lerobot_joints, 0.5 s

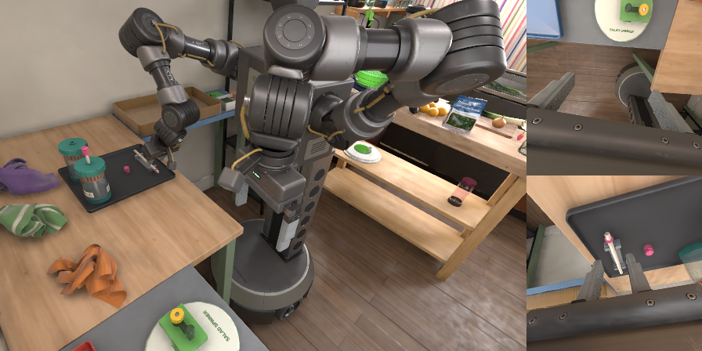R joints 113 -4 -132 118 -75 10 102, 436 -205 79, 9 -55 -83, 99 15 1, 34. L joints -25 141 35 104 -76 42 137, 460 403 340, 0 0 -100, 0 -100 0, 110. Torso joints 658. Base. Camera 702 651 698, -54 -58 -61, -79 60 13
{"right_j1.pos": 112.6, "right_j2.pos": -4.3, "right_j3.pos": -132.5, "right_j4.pos": 117.5, "right_j5.pos": -74.8, "right_j6.pos": 10.3, "right_j7.pos": 101.7, "right_grip.pos": 31, "left_j1.pos": -25.2, "left_j2.pos": 140.6, "left_j3.pos": 35.4, "left_j4.pos": 104.0, "left_j5.pos": -75.5, "left_j6.pos": 42.4, "left_j7.pos": 136.5, "left_grip.pos": 100, "t1.pos": 658.2, "forward.pos": 0.0, "left.pos": 0.0, "turn_left.pos": 0.0}

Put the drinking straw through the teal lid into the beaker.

{"right_j1.pos": 110.9, "right_j2.pos": -5.7, "right_j3.pos": -133.1, "right_j4.pos": 117.0, "right_j5.pos": -75.3, "right_j6.pos": 9.7, "right_j7.pos": 102.8, "right_grip.pos": 31, "left_j1.pos": -25.2, "left_j2.pos": 140.7, "left_j3.pos": 35.4, "left_j4.pos": 104.0, "left_j5.pos": -75.5, "left_j6.pos": 42.4, "left_j7.pos": 136.6, "left_grip.pos": 100, "t1.pos": 658.3, "forward.pos": 0.0, "left.pos": 0.0, "turn_left.pos": 0.0}
